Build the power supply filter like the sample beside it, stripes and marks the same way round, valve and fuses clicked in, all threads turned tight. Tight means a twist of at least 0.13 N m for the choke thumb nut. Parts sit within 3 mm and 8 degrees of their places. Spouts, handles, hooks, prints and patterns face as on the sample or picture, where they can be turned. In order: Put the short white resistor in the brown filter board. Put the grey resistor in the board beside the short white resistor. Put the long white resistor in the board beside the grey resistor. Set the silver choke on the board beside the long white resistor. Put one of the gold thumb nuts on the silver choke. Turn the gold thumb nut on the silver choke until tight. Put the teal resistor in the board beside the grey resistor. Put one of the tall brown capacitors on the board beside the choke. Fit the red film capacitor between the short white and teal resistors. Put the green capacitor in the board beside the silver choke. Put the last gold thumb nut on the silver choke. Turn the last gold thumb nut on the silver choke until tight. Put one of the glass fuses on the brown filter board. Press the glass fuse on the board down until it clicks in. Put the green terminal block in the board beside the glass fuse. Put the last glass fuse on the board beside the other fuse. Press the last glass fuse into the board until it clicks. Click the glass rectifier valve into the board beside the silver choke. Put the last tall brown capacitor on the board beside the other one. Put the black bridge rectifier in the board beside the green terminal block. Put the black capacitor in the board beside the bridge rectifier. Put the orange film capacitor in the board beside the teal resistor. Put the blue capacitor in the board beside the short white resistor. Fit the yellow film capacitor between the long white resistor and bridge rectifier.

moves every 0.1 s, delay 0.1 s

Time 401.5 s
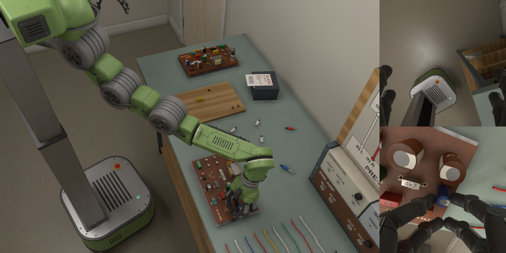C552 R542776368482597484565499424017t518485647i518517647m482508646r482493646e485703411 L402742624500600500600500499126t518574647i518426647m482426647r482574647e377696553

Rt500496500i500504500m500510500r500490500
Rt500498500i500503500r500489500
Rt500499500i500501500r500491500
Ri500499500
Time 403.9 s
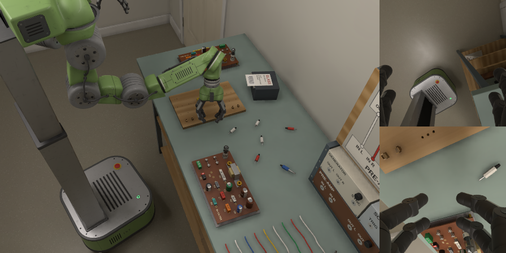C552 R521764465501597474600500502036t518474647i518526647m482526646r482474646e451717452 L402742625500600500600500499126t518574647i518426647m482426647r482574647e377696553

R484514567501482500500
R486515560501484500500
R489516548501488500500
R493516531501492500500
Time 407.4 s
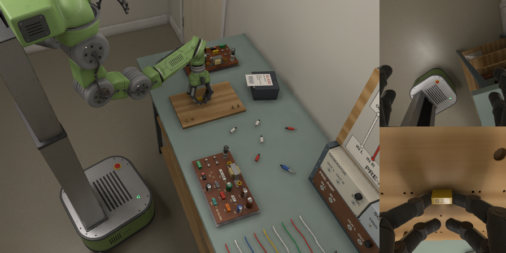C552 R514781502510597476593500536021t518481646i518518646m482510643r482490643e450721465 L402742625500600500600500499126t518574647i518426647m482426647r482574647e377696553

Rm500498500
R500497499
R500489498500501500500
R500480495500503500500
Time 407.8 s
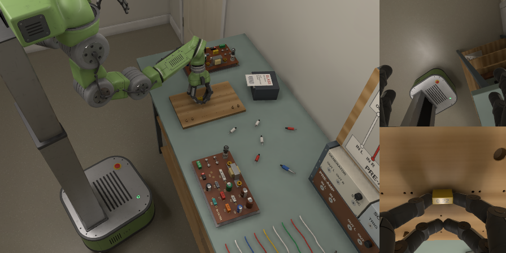C552 R514780502510597476593500536021t518482646i518519647m482508642r482493642e450721465 L402742625500600500600500499126t518574647i518426647m482426647r482574647e377696553

R500479481500508500500e500495493
R501483467500515500500e499499487
R502490458500519501500e499499484
R503493457500520500500 Le501504502
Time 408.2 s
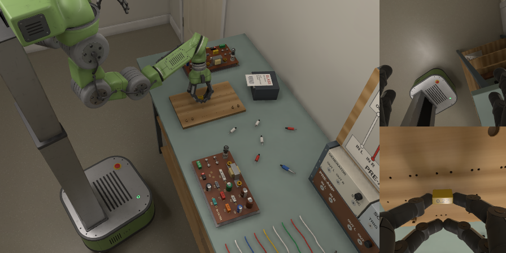C552 R514773495507597475597499525021t518482646i518519647m482507643r482493642e450719462 L402742625500600500600500499126t518574647i518426647m482426647r482574647e377696553

R503495457500520500500
R502496458500520500500
R502496458499519500500
R502496458499519500500
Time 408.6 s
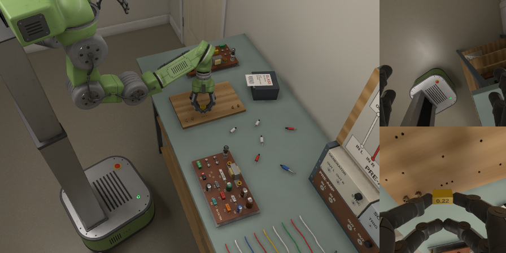C552 R515771478500597475600500497021t518482646i518519647m482507643r482493642e449718456 L402742625500600500600500499126t518574647i518426647m482426647r482574647e377697553

R502496458499520500500
R502496457500520500500
R502497457500519500500
R502497457499519500500
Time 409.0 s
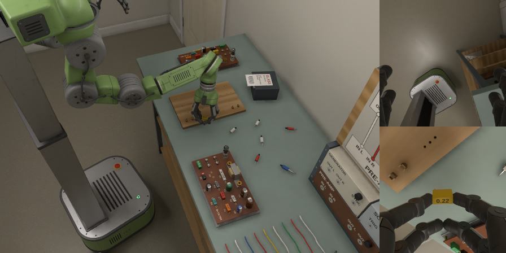C552 R516769461492597476595500469021t518482646i518519647m482507643r482493642e448716450 L402742625500600500600500499126t518574647i518426647m482426647r482574647e377697553

R502496458499520500500
R502496458499520500500
R502496458500519500500
R502496457500519500500
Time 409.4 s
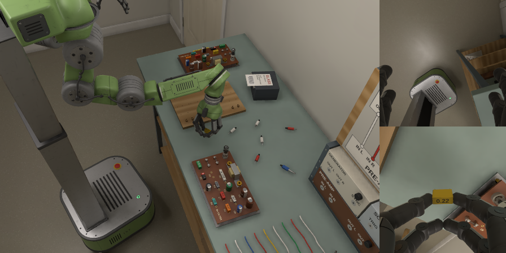C552 R517768444486597479583500444021t518482646i518519647m482507643r482493642e450714445 L402742625500600500600500499126t518574647i518426647m482426647r482574647e377697553

R502496457499519500500
R501497458499519500500e510497487
R502498458499519500500e511498486
R502500458499520500500e512498485
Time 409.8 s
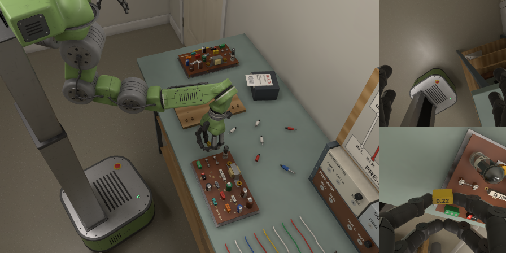C552 R518767427480597483565500424021t518482646i518519647m482507643r482493642e453712440 L402742625500600500600500499126t518574647i518426647m482426647r482574647e377697553

R502503458499519500500
R501508461500518499500
R500513472500513499500
R500515483499508499500
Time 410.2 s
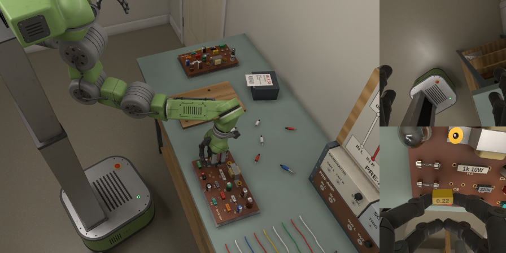C552 R519769410476596489542500409021t518482646i518519647m482507643r482493642e458711434 L402742625500600500600500499126t518574647i518426647m482426647r482574647e377697553

R500512492499503500500
R499507496499501500500
R499503499
hold
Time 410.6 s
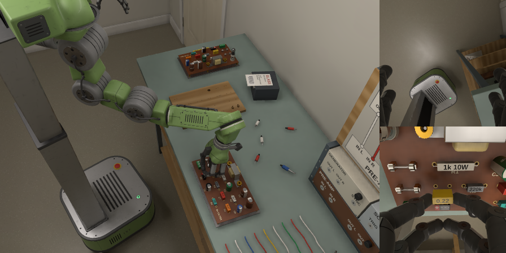C552 R519774405475596491534500406021t518482646i518519647m482507643r482493642e460713431 L402742625500600500600500499126t518574647i518426647m482426647r482574647e377697553

Rt500509497i500485494
hold
hold
hold
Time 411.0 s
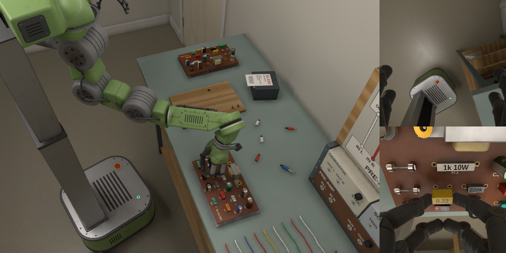C552 R519774405475596490534499406021t518481646i518518646m482507643r482493642e460713431 L402742625500600500600500499126t518574647i518426647m482426647r482574647e377697553

hold
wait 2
R499504500501501500500
R499508499
R499510499
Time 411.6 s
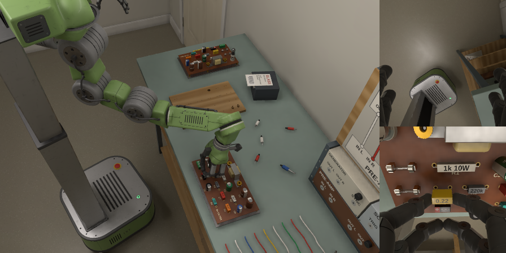C552 R519775406475596491534500406021t518481646i518518646m482507643r482493642e460713431 L402742625500600500600500499126t518574647i518426647m482426647r482574647e377697553

R499508499
R499505500
hold
hold
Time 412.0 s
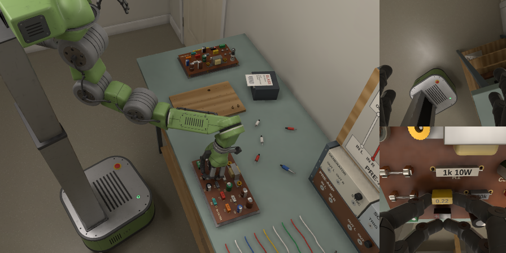C552 R519778405475596491534500406021t518481646i518518646m482507643r482493642e460715431 L402742625500600500600500499126t518574647i518426647m482426647r482574647e377697553

hold
Rt500505499i500493498
Rt500501500i500499500m500499500r500501500
Rt500499500i500501500m500501500r500499500
Rt500499500i500501500m500502500r500498500
Rt500498499i500502499m500503500r500497500
Rt500497499i500502499m500504500r500496500
Rt500497500i500503500
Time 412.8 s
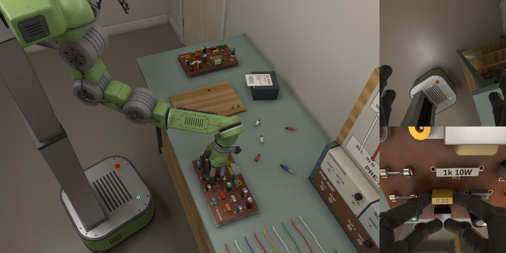C552 R519778405475597491534500406025t518479647i518520646m482509643r482491642e460715431 L402742625500600500600500499126t518574647i518426647m482426647r482574647e377697553

Rt500499500m500508502r500492502
R500493499500500499500m500509503r500491503
R502480499500501499500m500509503r500491503
R509467497500504498500t500495500i500505500m500511502r500489502
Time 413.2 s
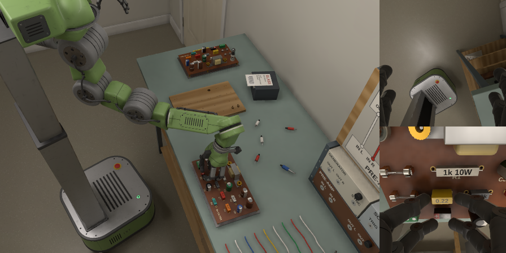C552 R519778405476597491534500406030t518477646i518523646m482517644r482484644e460714431 L402742625500600500600500499126t518574647i518426647m482426647r482574647e377697553

R517459494501507497500t500489500i500511500m500514501r500486501
R525456490501510496500t500485500i500515500m500517501r500483501
R529455489501512496500t500483500i500517500m500519500r500481500e526471488
R530456489501512496500t500483500i500518500m500519500r500481500
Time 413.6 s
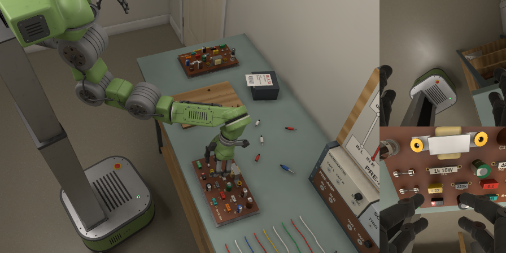C552 R526762403479598494525499403050t518466646i518532646m482532647r482468646e465705429 L402742625500600500600500499126t518574647i518426647m482426647r482574647e377697553

R530458488501512495500t500486500i500515500m500515500r500484500
R530459488501512494500
R530459489501513494500
R526465491500511495500m500502500
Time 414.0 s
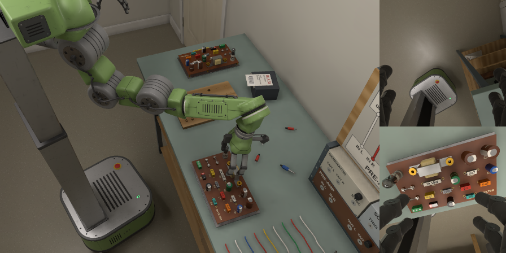C552 R539745399484599498508500400087t518448646i518551647m482551647r482448647e476692424 L402742624500600500600500499126t518574647i518426647m482426647r482574647e377697553

R519476493500508497500e516485493 Le500499501
R511487496500505498500e510497496 Le500498501
R506493498500503498500
R503496499
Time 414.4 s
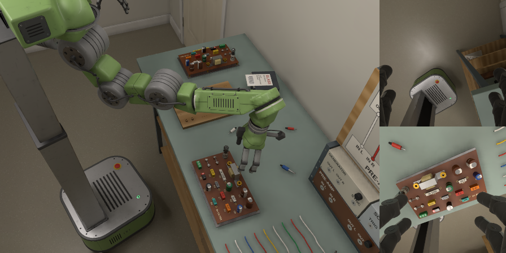C552 R548735396489599501495500400089t518447646i518552647m482553647r482447647e483685420 L402742624500600500600500499126t518574647i518426647m482426647r482574647e377697553

hold
hold
R498499500
hold
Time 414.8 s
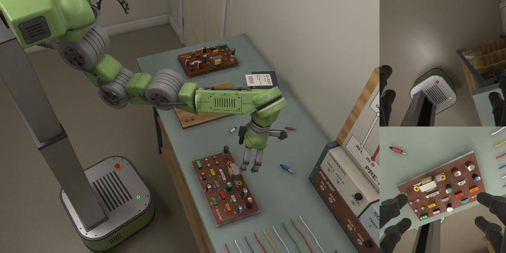C552 R549734395490599501494500400089t518447646i518552647m482553647r482447647e483684420 L402742624500600500600500499126t518574647i518426647m482426647r482574647e377696553

hold
hold
hold
hold
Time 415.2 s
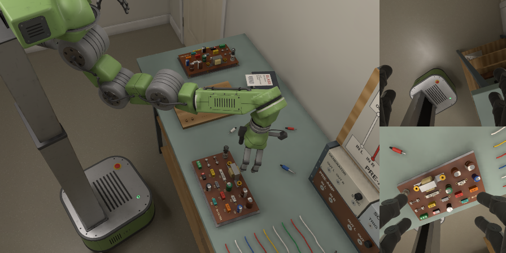C552 R549734395490599501494500400089t518447646i518552647m482553647r482447647e483685420 L402742624500600500600500499126t518574647i518426647m482426647r482574647e377696553

hold
hold
hold
hold
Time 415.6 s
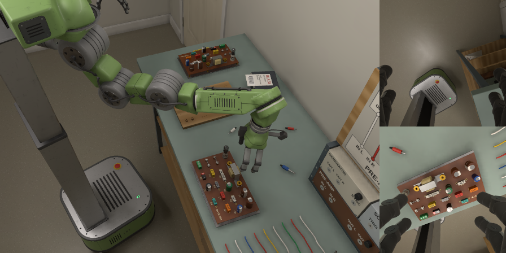C552 R549734395490599501494500400089t518447646i518552647m482553647r482447647e483685420 L402742624500600500600500499126t518574647i518426647m482426647r482574647e377696553

done
